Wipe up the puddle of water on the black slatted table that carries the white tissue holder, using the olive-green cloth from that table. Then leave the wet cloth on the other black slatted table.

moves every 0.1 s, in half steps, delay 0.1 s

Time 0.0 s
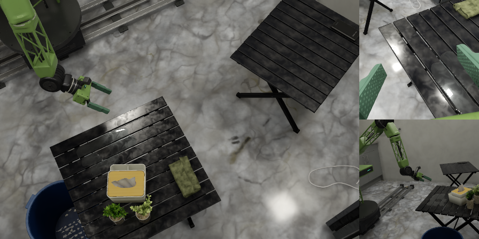C565 R420902461581557487504471404104e354756503

hold
R508504499506502501500
R520510499517504505495
R530514499524506509500
R536514497526510510496
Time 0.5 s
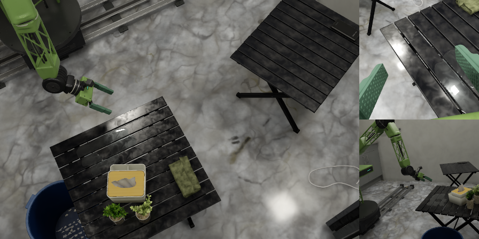C565 R424904460579561491502482402099e357757503

R539516492526514512500
R540516486526516514497
R542516482525518516500
R543516475521522517496
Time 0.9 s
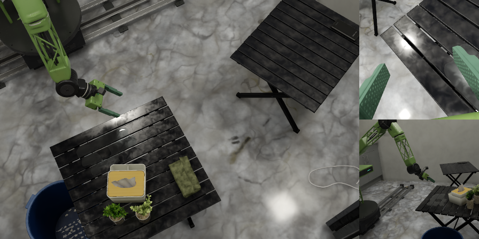C565 R433907458571571495491502400092e364759506

R548514470517526516500
R551512462513528516495
R556510455508530515500
R562510452506532511495
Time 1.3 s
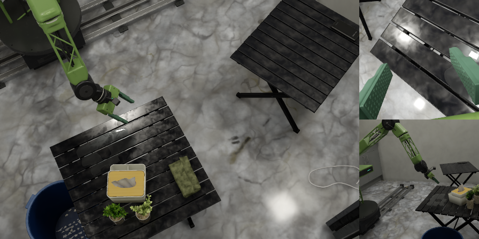C565 R445910449560579490470511405083e374763509

R569508451502532510500
R582504451495534509495
R592504452491534505500
R592506452488532502495
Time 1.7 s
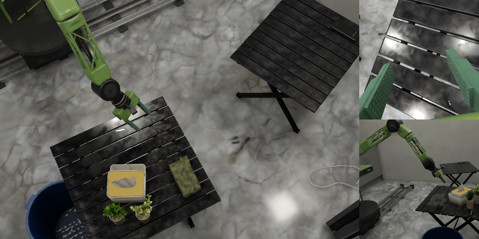C565 R462912439551582475447507416073e387770513

R581504447486532500500
R566504441484532500496
R546506432484532500500
R526506421482532501497
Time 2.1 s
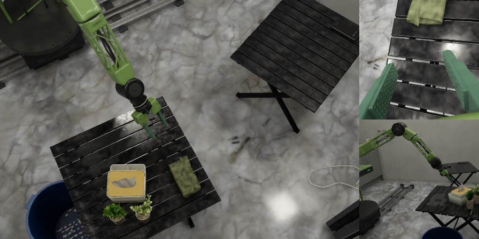C565 R477913426542579455428498431065e398780516

R521508410481530497500
R526512405478528491500
R530512419480520489500
R534502446484508488500
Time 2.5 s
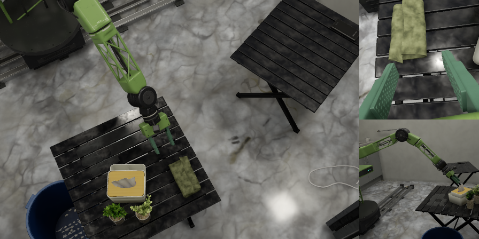C565 R482916408535570437416494447062e403795513

R532496461486502488500
R533498465486502488500
R538514458488500488500
R547540450490498487500
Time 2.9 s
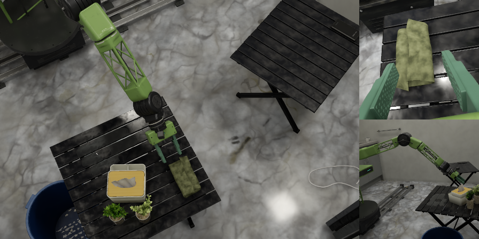C565 R490916399540560430415497448062e405806511

R545562453495498491500
R538564468499496494500
R524546482499496496500
hold
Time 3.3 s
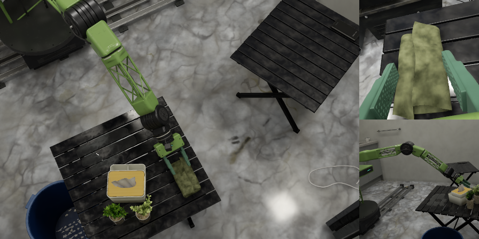C565 R497929392544557430416500446062e407827508

R504502497500498500500
hold
hold
hold
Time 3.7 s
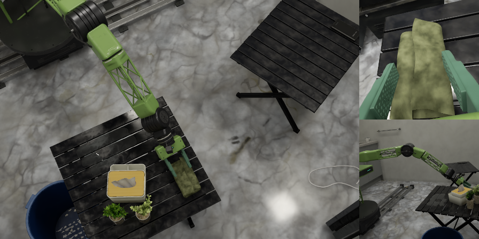C565 R498929392545557431416500446062e407828508

R500502500
R502508500
R504510497
R504512499500498500500
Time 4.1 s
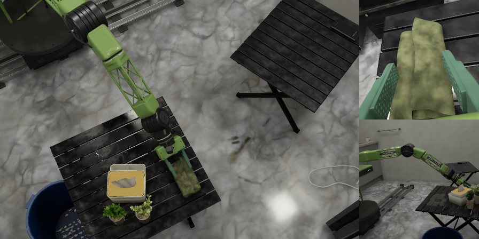C565 R498930391545557431416500446062e407830507

R504510499
R504510497
R504510499502498502500
R504510499
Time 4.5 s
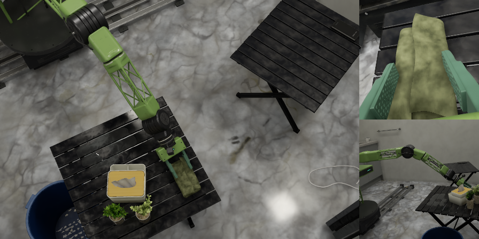C565 R499933391545557432417500445062e407832507

R502510500500500500500
R500514500
R500512500
R500512500
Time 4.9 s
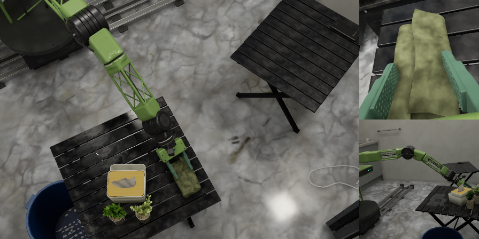C565 R499935391545557432417500445062e407835507

R500512500
R500516500
R500498500
hold
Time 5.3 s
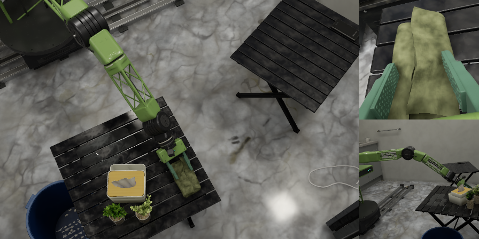C565 R499935391545557432417500445061e407835507

hold
hold
hold
hold
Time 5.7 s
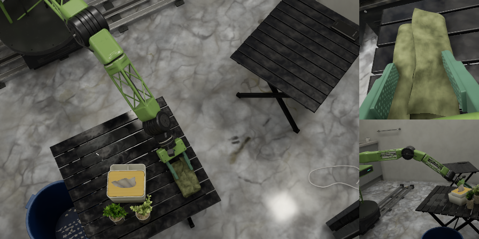C565 R499935391545557432417500445061e407835507

R498502502500500500490
R500502502500500500490
R500502500500500500490
R498502500500500500490
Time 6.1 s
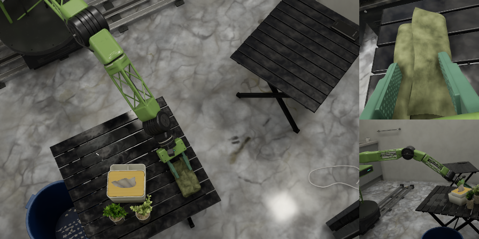C565 R499935391546557432417500445051e407835507

R498500500500500500490
R500500500502500500490
R500500500502500500490
hold
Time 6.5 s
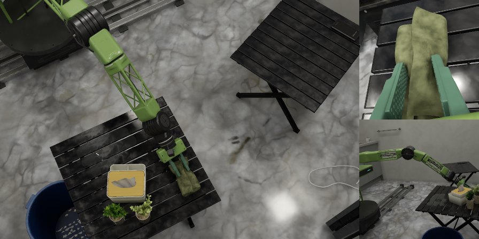C565 R499935391546557432417501445031e407835507

hold
hold
R500500500500500500490
R500500500500500500490
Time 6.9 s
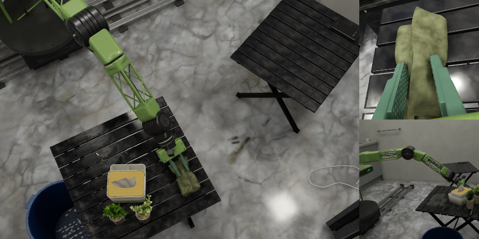C565 R499935391546557432417501445024e407835507

R500500502500500500490
R500500502500500500490
R500500500500500500491
R500500500500500500492
